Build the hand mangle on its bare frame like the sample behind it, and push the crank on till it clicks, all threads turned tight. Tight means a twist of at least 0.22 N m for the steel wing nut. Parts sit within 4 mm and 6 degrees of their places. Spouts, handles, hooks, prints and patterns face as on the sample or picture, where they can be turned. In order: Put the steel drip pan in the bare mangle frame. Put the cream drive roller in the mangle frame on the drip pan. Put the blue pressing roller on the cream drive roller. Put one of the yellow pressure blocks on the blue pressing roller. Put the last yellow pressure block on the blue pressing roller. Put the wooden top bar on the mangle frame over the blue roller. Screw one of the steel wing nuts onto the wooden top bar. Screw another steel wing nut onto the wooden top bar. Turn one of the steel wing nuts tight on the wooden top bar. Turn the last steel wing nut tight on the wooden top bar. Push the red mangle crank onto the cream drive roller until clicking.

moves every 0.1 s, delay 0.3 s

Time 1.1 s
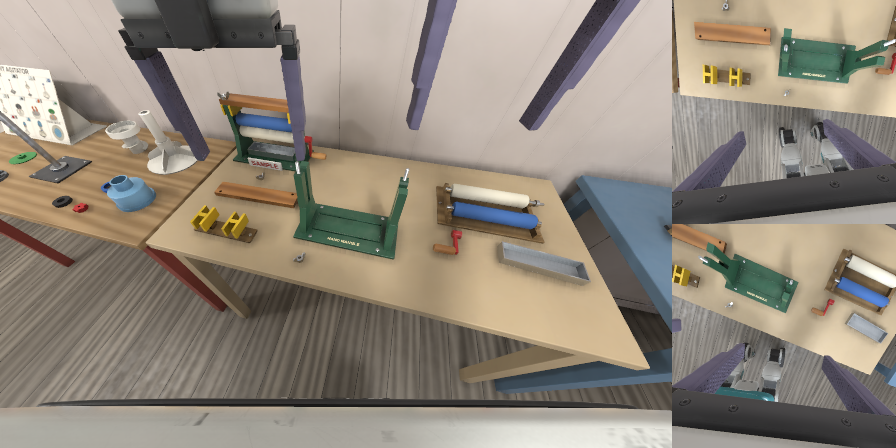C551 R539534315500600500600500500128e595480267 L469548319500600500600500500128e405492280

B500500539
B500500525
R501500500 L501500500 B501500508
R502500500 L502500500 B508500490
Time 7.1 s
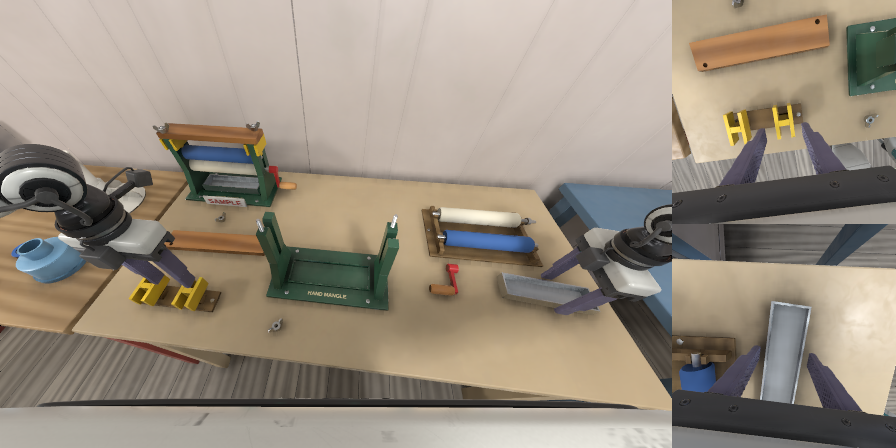C551 R630634303500600500479500402078e636536235 L415609300500600500599500489058e364529246

R500500500500500500490
R500500500500500499490
R500500500500500499490
R500501500500500500500
hold
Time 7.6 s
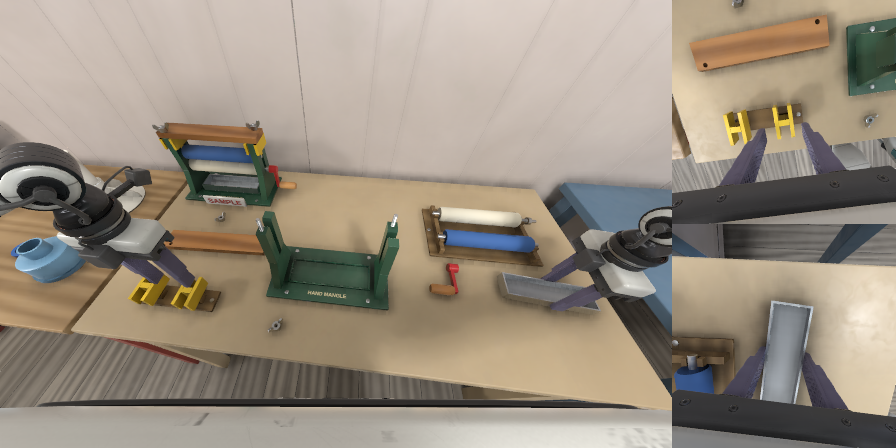C551 R630635303500600500479500402057e636536235 L415609300500600500599500489058e364529246

hold
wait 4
R500492500
R498485501
R487482506
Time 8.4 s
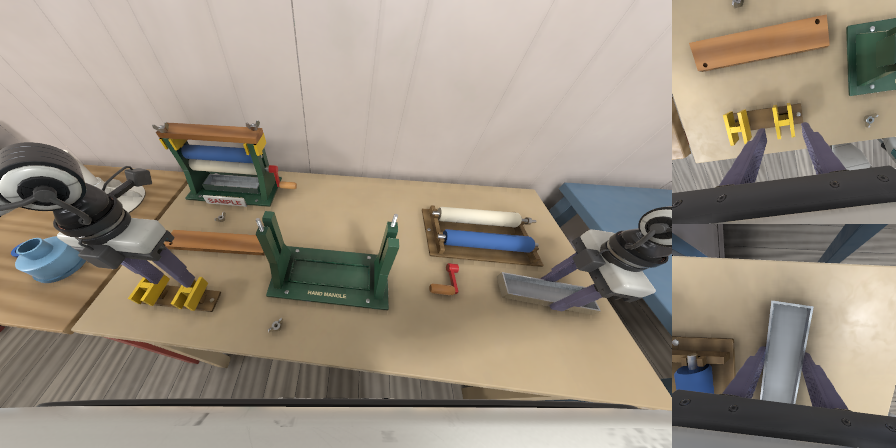C551 R630635303500600500479500402057e636536235 L415609300500600500599500489058e364529246

R475482511500499500500
R463485516
R455488519
R452491519500499501500
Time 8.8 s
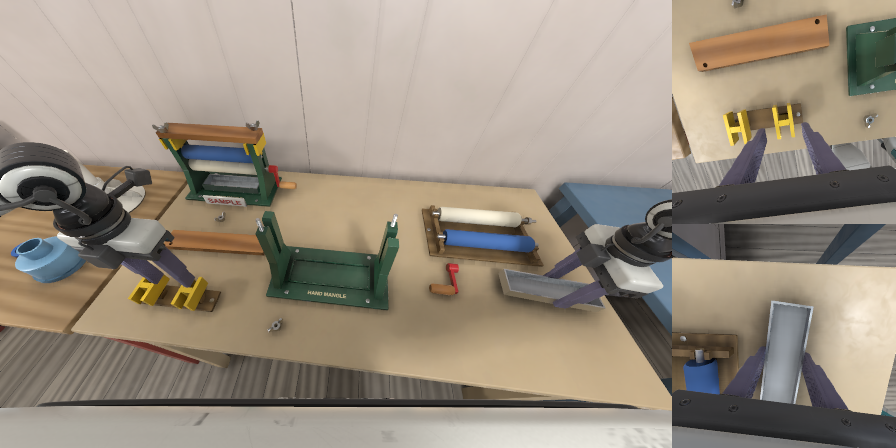C551 R627629305500600500479500402057e636536236 L415609300500600500599500489058e364529246

R451491519
R451492519
R452492520500499500500
R451491520
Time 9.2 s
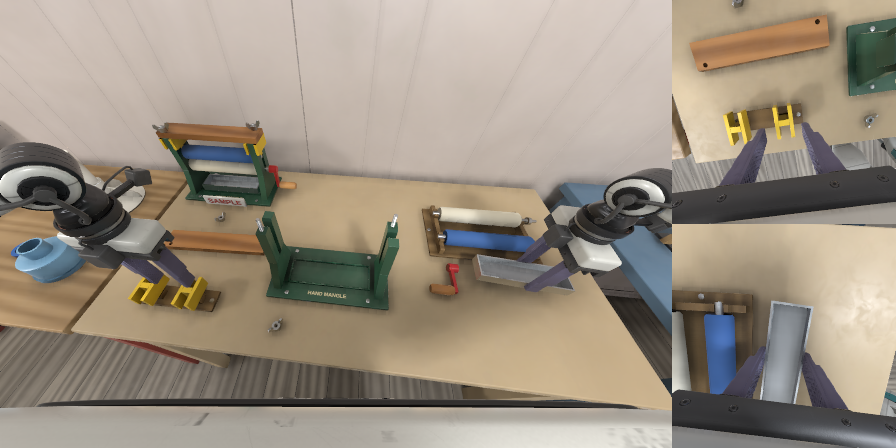C551 R607624313500600500480500402057e633532249 L415609300500600500599500489058e364529246

R451492519500499501500
R451492518500499501500
R451492519
R451493518
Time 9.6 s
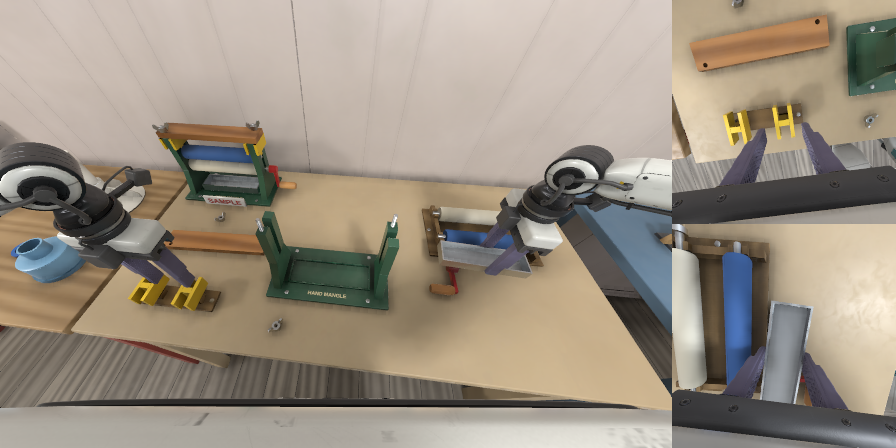C551 R586621321501600499481500402057e626530265 L415609300500600500599500489058e364529246

R451493518501499501500
R450493517
R450493517500499500500e464495530
R450494516500499500500e462497528
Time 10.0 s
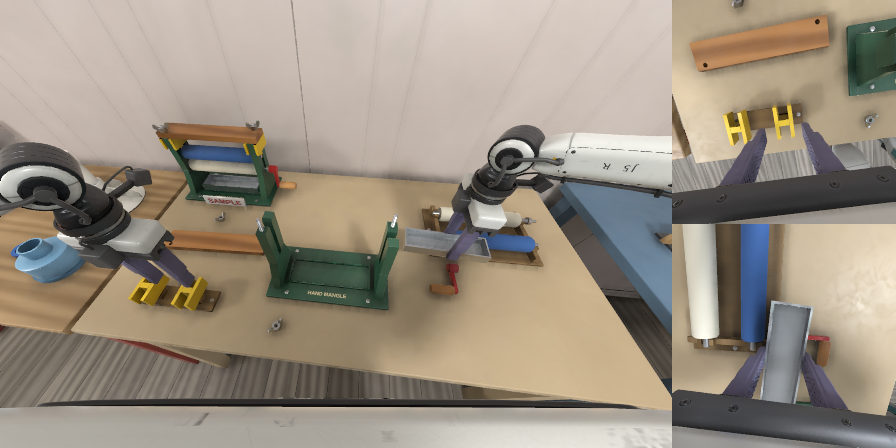C551 R564618329500600499482499402057e613528280 L415609300500600500599500489058e364529246

R450495515e462499524
R450496513500499501500e461500521
R449495512
R448496510501499500500
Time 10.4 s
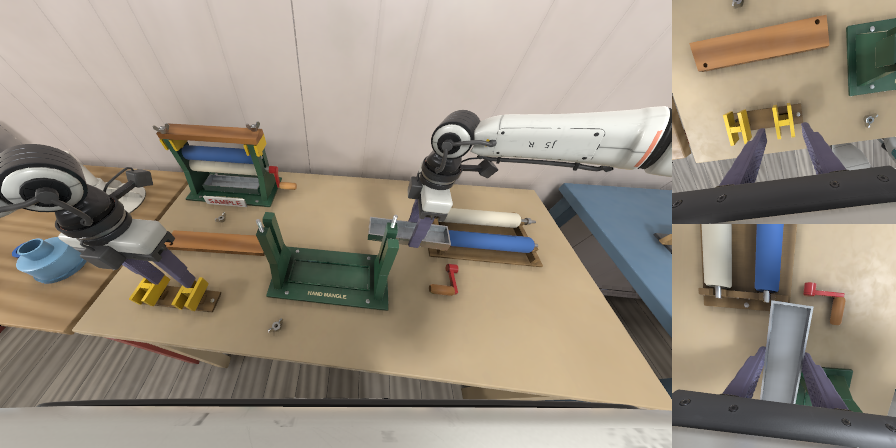C551 R542616336500600499483499401057e596528293 L415610300500600500599500489058e364529246

R449498507501498500500
R452499502
R457500495500499501500
R465503479500499501500 L500500500
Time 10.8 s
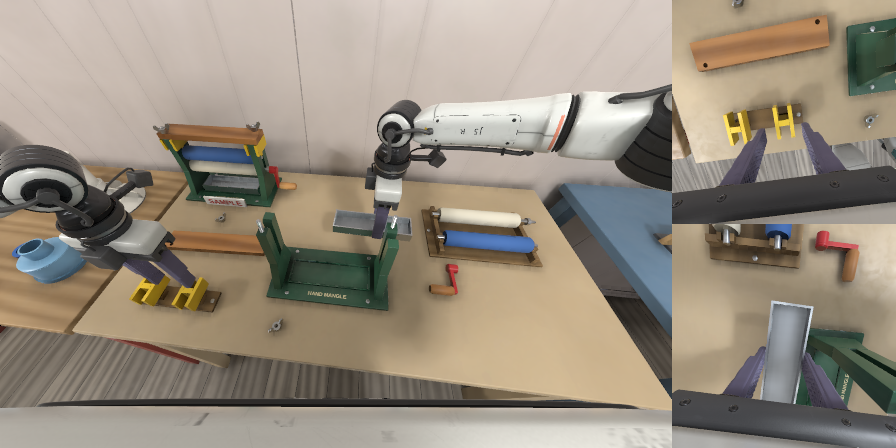C551 R520614341500600499485499401057e577529300 L415610300500600500599500489058e364529246

R473507464501498501500
R482508456
R489507455499499500500e503495499
R495506464499499500500e503495499
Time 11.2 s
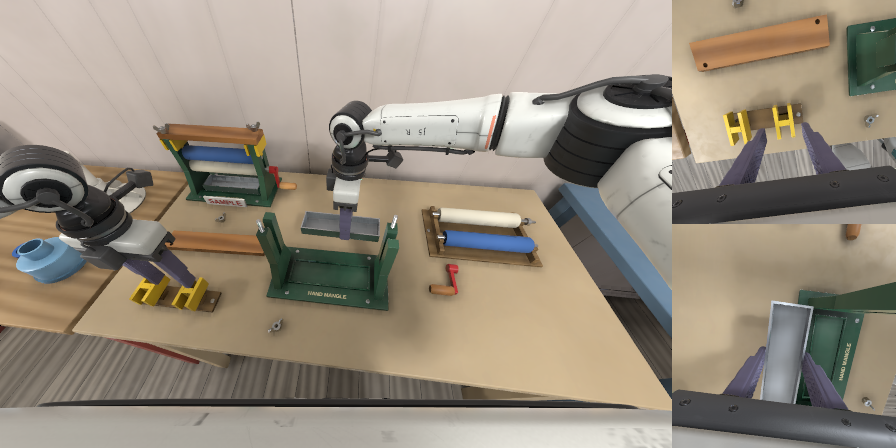C551 R502616335500600499487499401057e567530302 L415610300500600500599500489058e364529246

R498505475
R499502488
R500500497
hold
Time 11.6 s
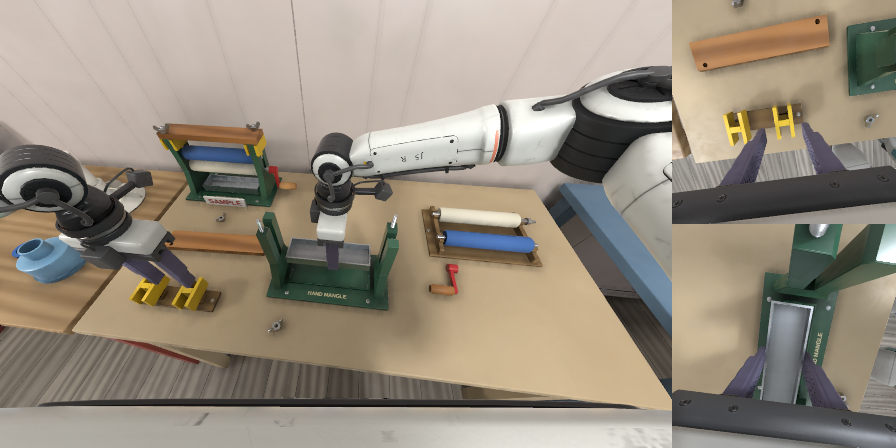C551 R498619318500600500489500401057e568528302 L415610300500600500599500489058e364529246

hold
R500506500
R501514500
R501521500
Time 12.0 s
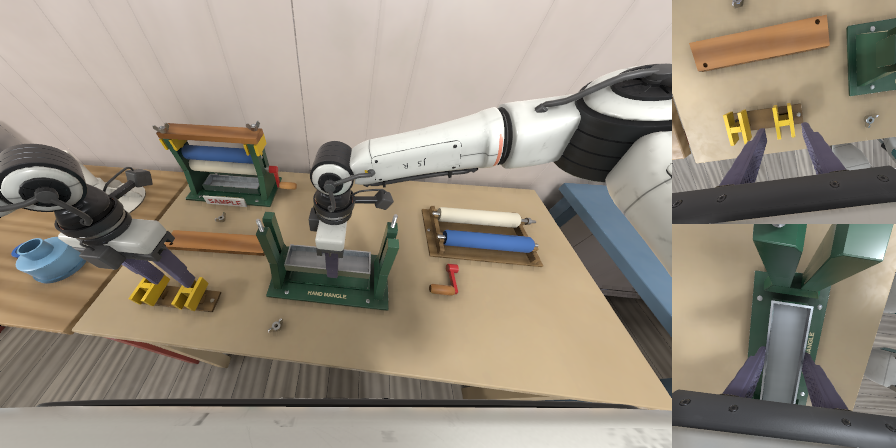C551 R498619316500600499489499401057e568528302 L415610300500600500599500489058e364529246

R501524499
R501521500
R500516500
R500511500
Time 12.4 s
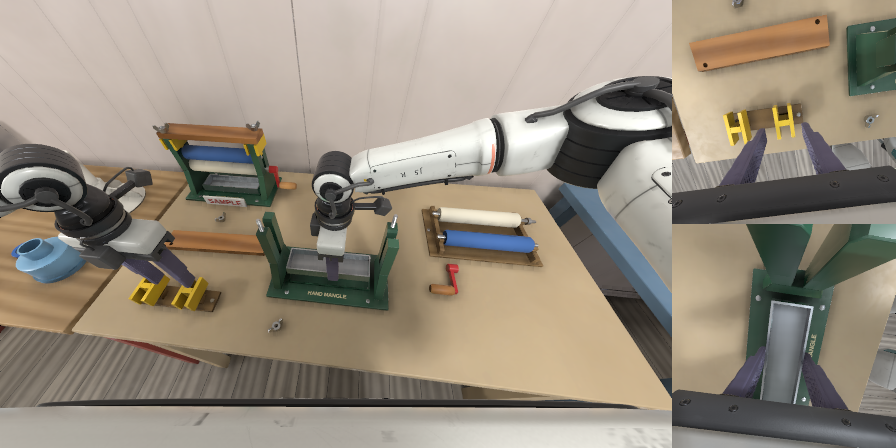C551 R498626316500600499489499401057e567533302 L415610300500600500599500489058e364529246

R500507499
R500503500
hold
R500501500499500500500
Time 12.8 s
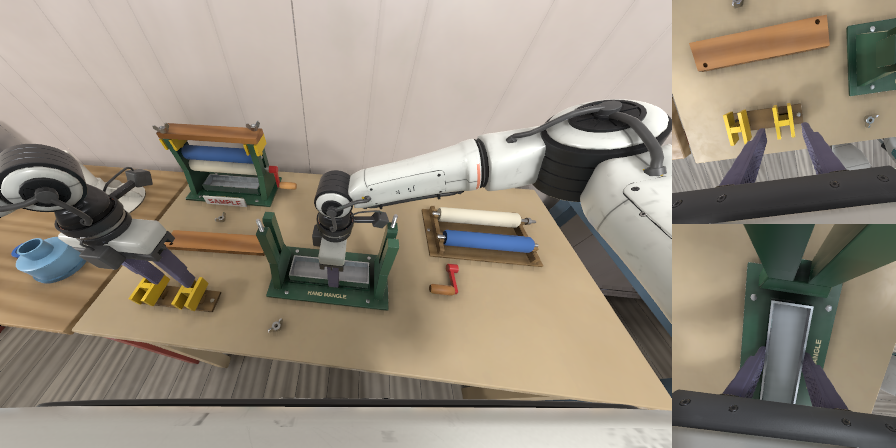C551 R498633316500600499489499401057e566536302 L415610300500600500599500489058e364529246

hold
hold
R500501500500500500521
hold
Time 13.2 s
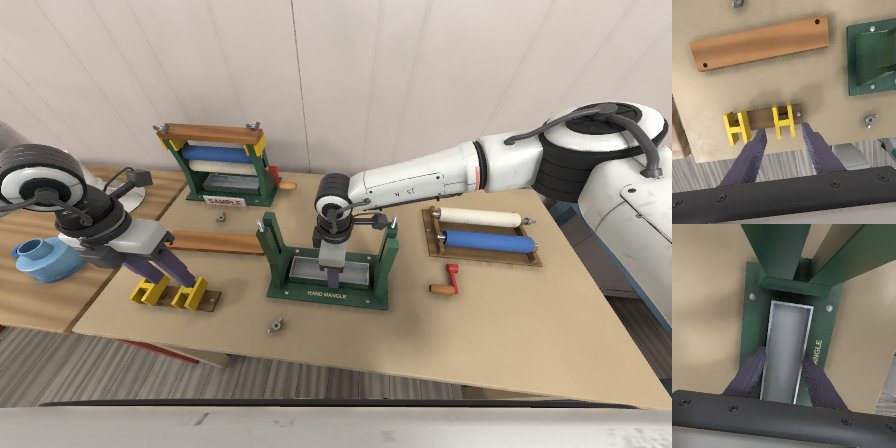C551 R498633316500600499489499401057e566536303 L415610300500600500599500489058e364529246

hold
hold
hold
R500498500
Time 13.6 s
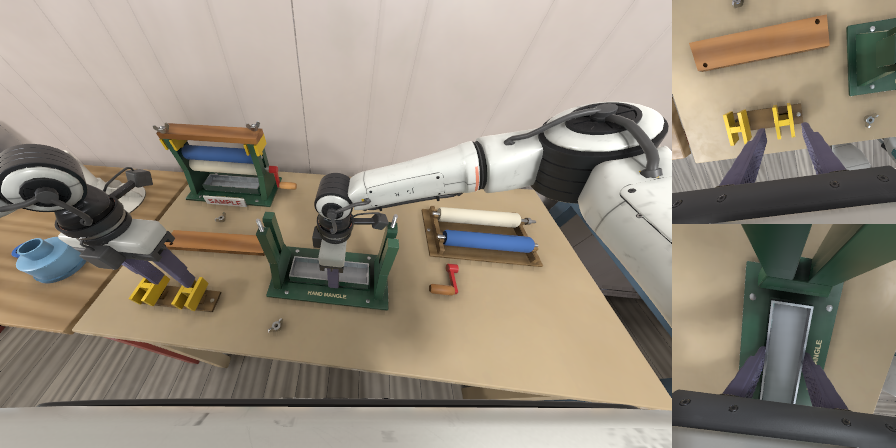C551 R498633316500600499489499401061e566536303 L415610300500600500599500489058e364529246

R500491500
R501484501
R503478504
R507475510499500500486
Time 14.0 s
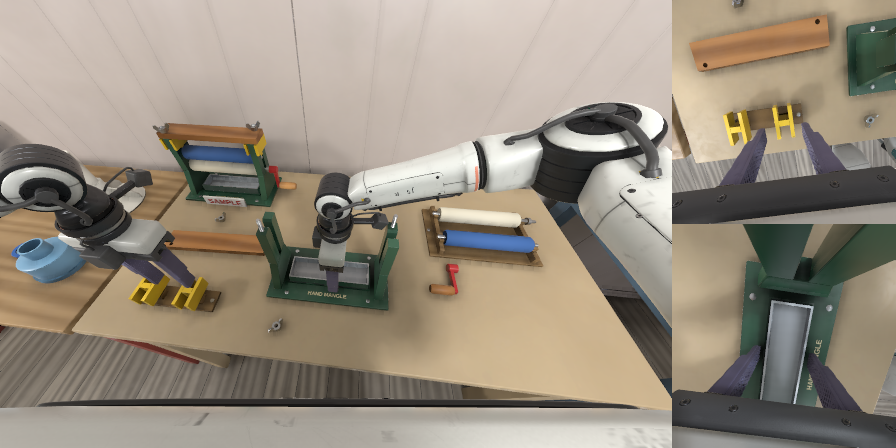C551 R498631316500600499489499401078e567535302 L415610300500600500599500489058e364529246

R516478522
R525482533500500500500
R530484538
R534486537
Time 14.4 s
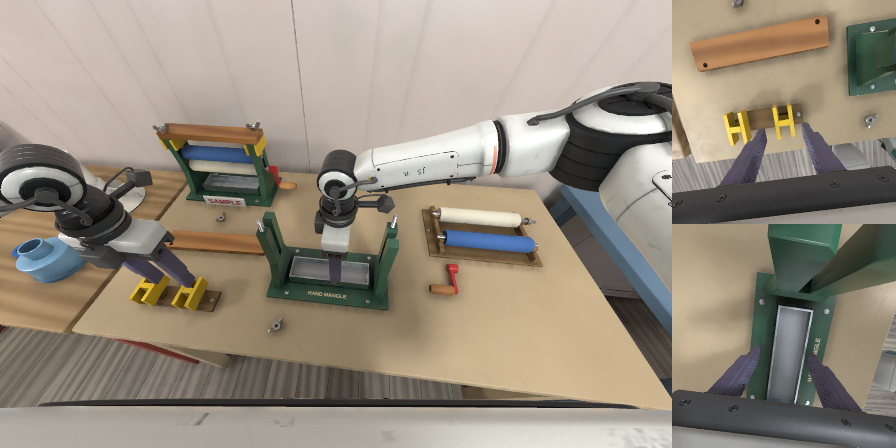C551 R502622321500600498489498401077e571531302 L415610300500600500599500489058e364529246

R539488533
R543491528e521494494
R546493523
R548495520
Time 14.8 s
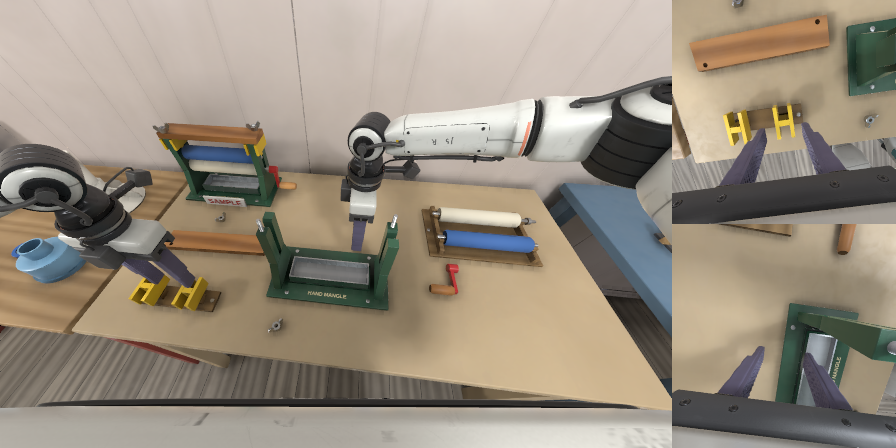C551 R517615337499600498489498401064e580529300 L415610300500600500599500489058e364529246

R550497516
R551498514
R551499513501500499500
R551499512
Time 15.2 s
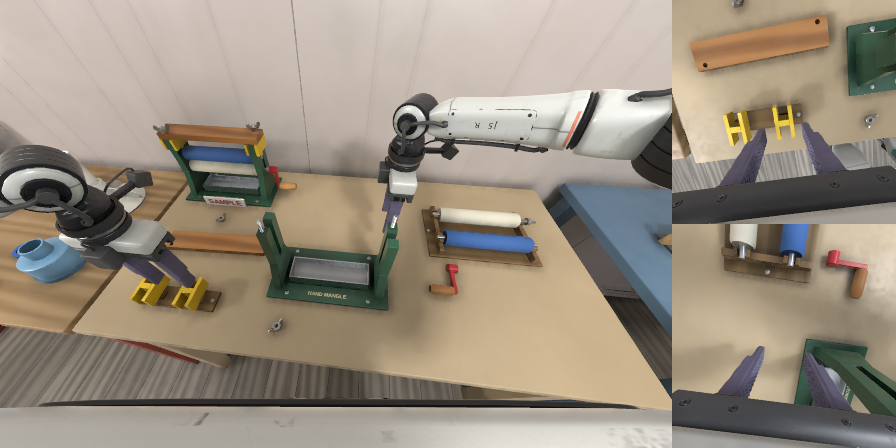C551 R538613346499600499489498401064e591528296 L415610300500600500599500489058e364529246

R552499511
R552500511
R551500511
R551500511
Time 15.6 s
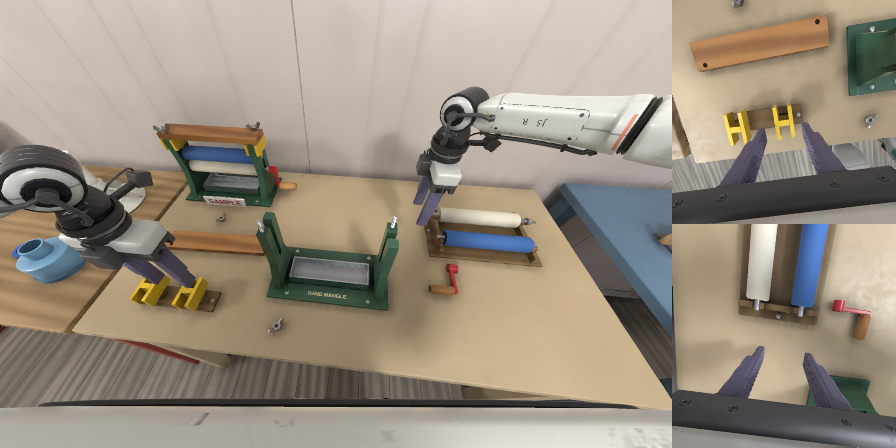C551 R560613351499600499489499401064e601529290 L415610300500600500599500489058e364529246

R552500511e509501493
R552500510
R550499511
R547500510
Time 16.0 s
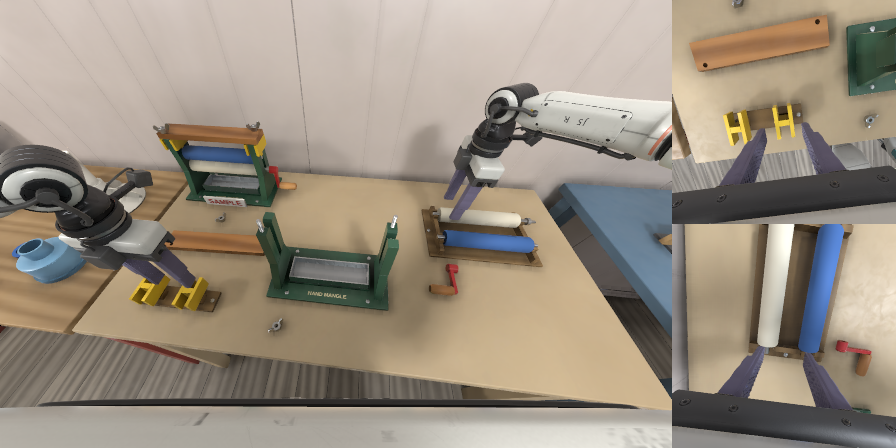C551 R583613356499600499489499401064e607531287 L415610300500600500599500489058e364529246

R536500507
R524499505
R512500503
hold
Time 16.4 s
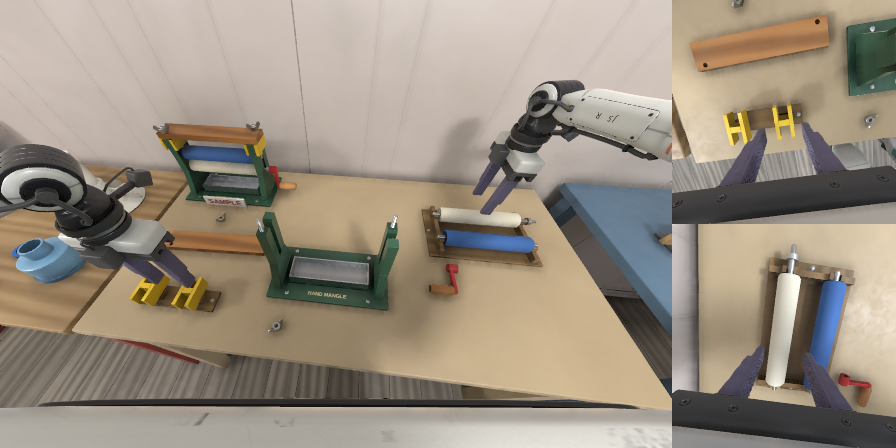C551 R603612360499600499489499401064e607533286 L415610300500600500599500489058e364529246

hold
hold
R500506500
R500515500
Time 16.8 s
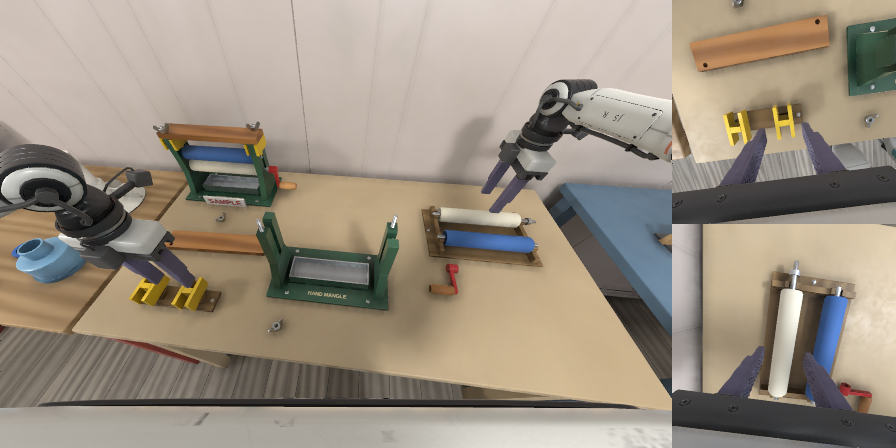C551 R606612361500600499489499401064e606533287 L415610300500600500599500489058e364529246

R499525499501500500500
R499531500
R500531500
R499528500
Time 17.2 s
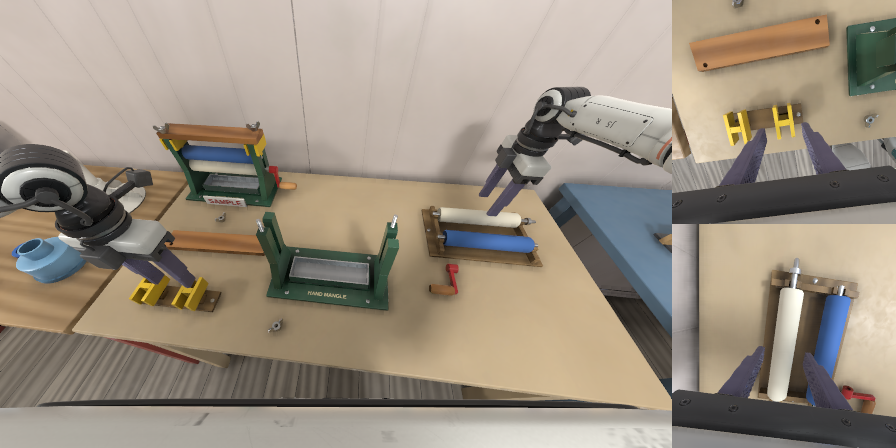C551 R606618361500600500489500401064e606536287 L415610300500600500599500489058e364529246

R499523500
R500517500500500500460
R500510500500500500460
R500504500500500500460
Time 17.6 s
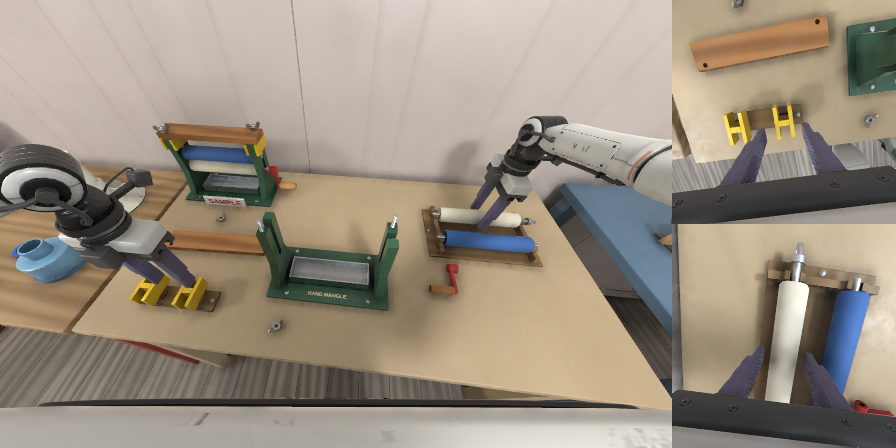C551 R605631360500600500489500401064e604543288 L415610300500600500599500489058e364529246

hold
R500500500500500500460
R500500500500500500460
R500500500500500500490
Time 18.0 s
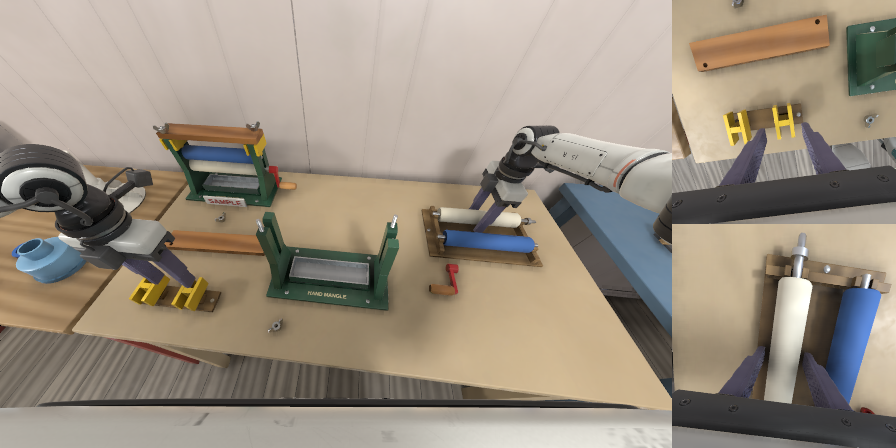C551 R605633361500600500489500401043e603544289 L415610300500600500599500489058e364529246

R500500500500500500490
R500500500500500500490
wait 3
R500491500
R499481500
R493471498
R484467495
R471468491e510476493 Le500499500
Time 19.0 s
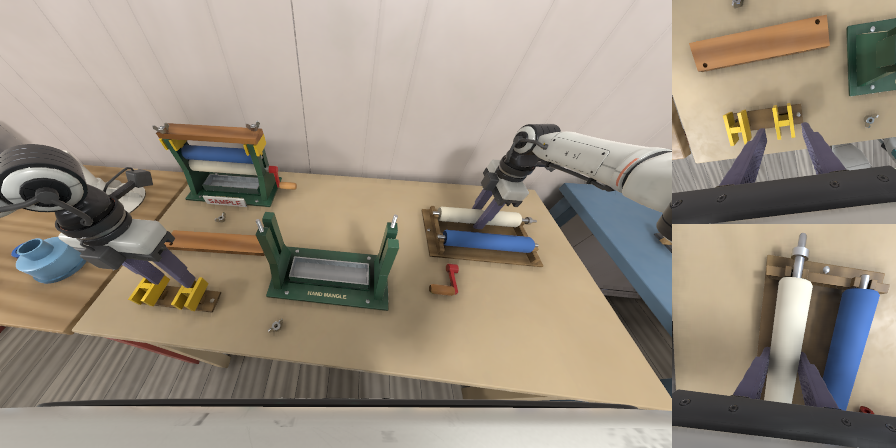C551 R605630360500600500489500401043e604542288 L415610300500600500599500489058e364529246

R461471487
R455473486
R453474486
R452474485
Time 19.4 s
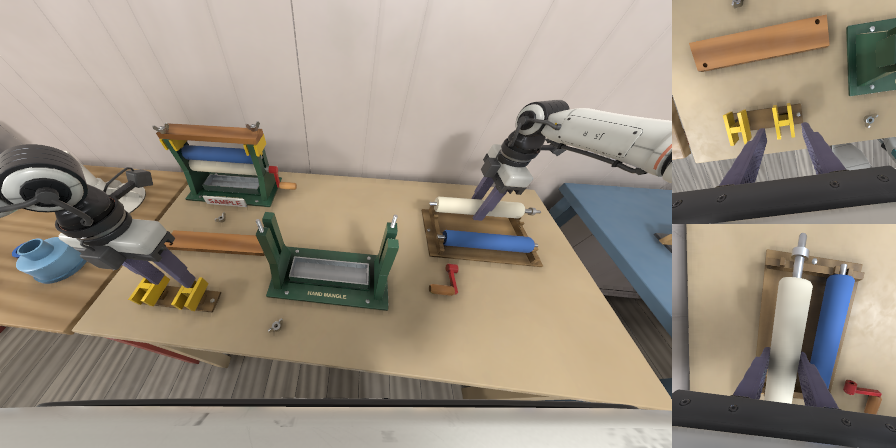C551 R594618357500600500489500401043e609533285 L415610300500600500599500489058e364529246

R453474485
R454474485
R453475485e489484506
R454475485e486485508
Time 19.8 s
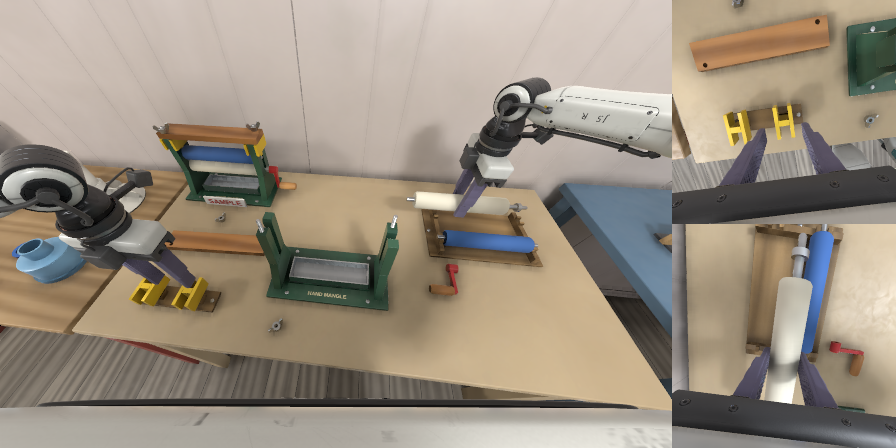C551 R573607350500600500489500401043e608527285 L415610300500600500599500489058e364529246

R454475485e484485508
R453475485e483486508
R453475484e480485509
R454475483e478485509
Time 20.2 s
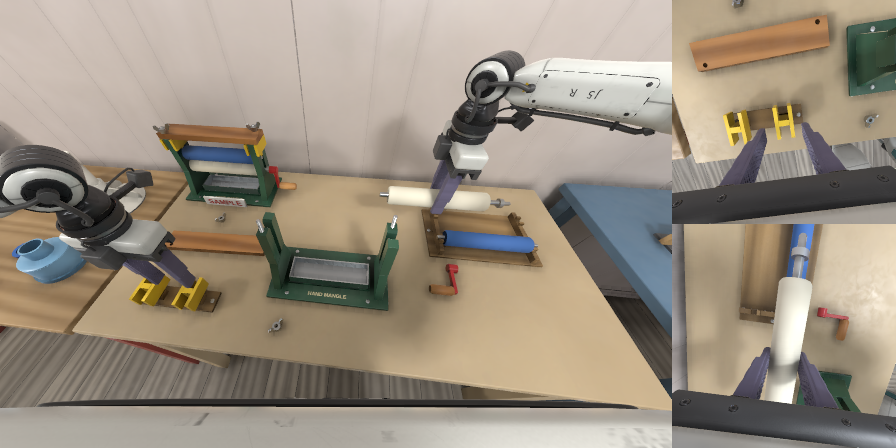C551 R553596344500600500489500401043e603520288 L415610300500600500599500489058e364529246

R454476483e477485508
R454476483e474485508
R454476482e473485507
R454477481e471486506
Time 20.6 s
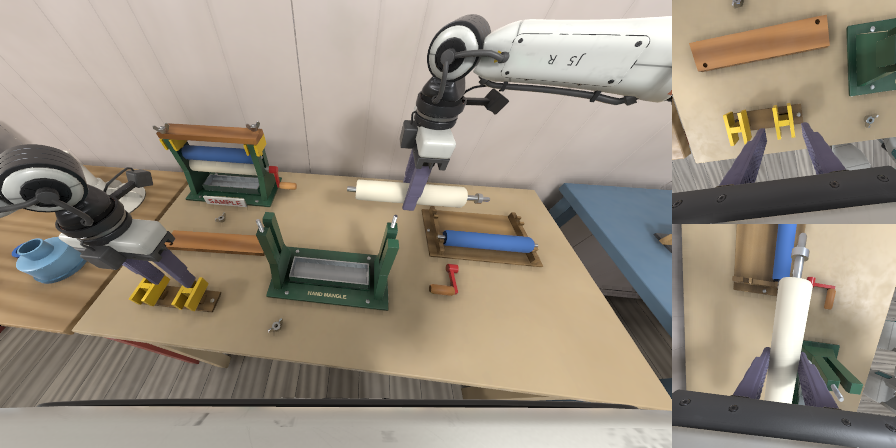C551 R533586336500600500489500401043e593514291 L415610300500600500599500489058e364529246

R454478480e469486505
R454481478e468487504
R456485477
R462497478
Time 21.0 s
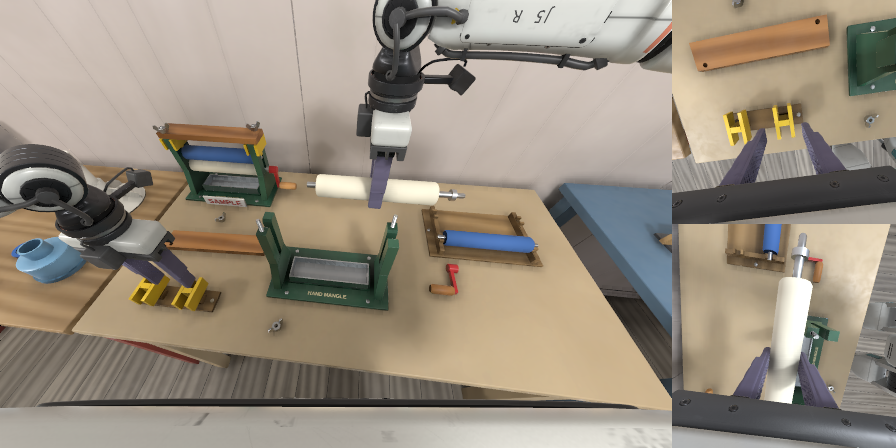C551 R513576328500600500489500401043e580507294 L415610300500600500599500489058e364529246

R471509481
R484516486
R494517491
R499511496
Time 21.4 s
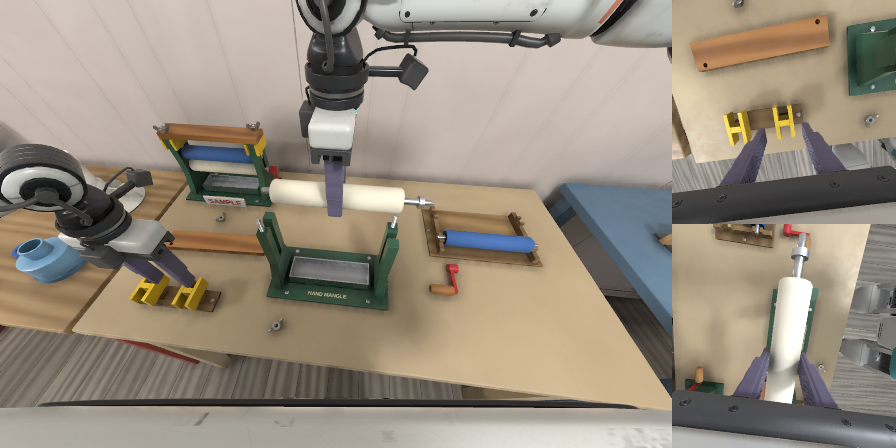C551 R496575319500600500489500401043e568505296 L415610300500600500599500489058e364529246

hold
hold
hold
R501506500
